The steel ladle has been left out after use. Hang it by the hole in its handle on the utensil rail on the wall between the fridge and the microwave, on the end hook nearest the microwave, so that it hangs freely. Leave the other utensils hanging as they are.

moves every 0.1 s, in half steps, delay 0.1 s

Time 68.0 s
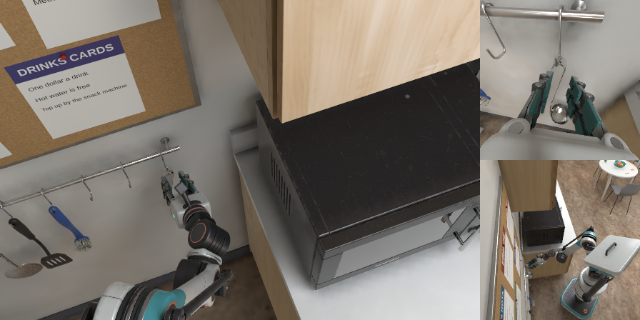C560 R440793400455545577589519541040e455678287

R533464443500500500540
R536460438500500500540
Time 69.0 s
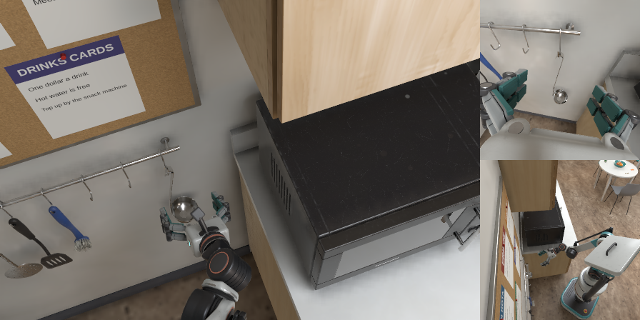C560 R452781379455545577589519541120e453670260

hold
hold
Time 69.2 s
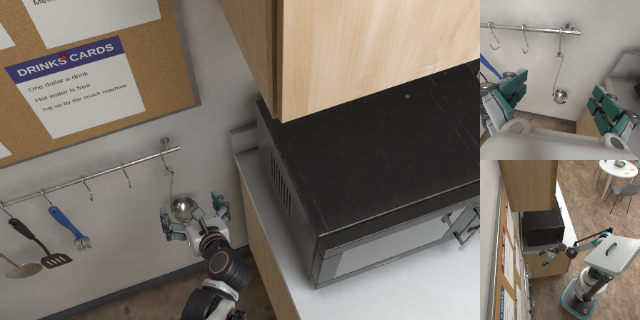C560 R452781379455545577589519540120e453670260

hold
hold
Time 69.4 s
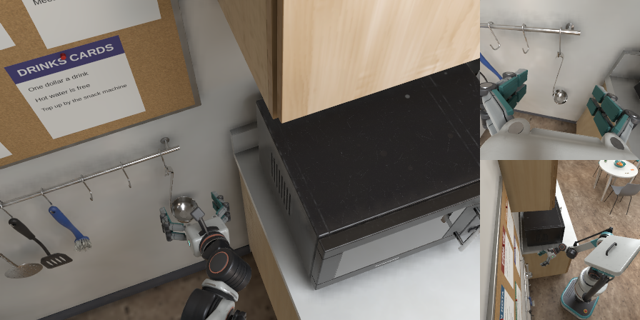C560 R452781379455545577589519540120e453670260

hold
hold
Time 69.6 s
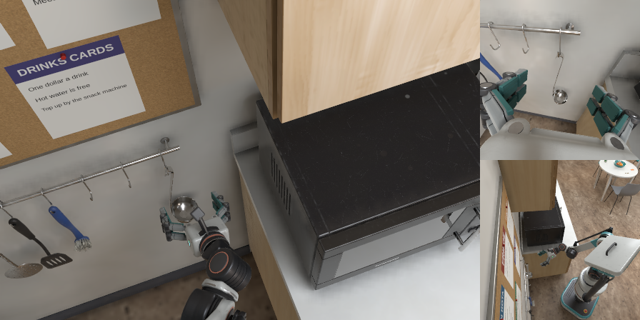C560 R452781379455545577589519540120e453670260

hold
hold
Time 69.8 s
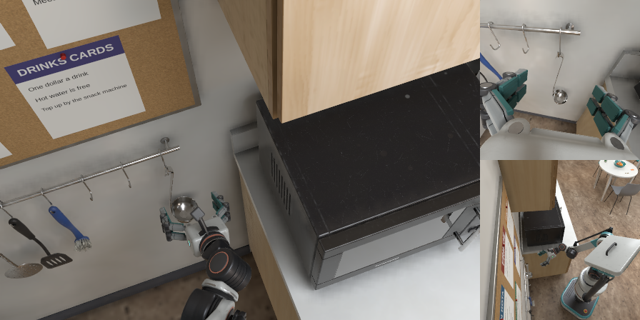C560 R452781379455545577589519540120e453670260

done
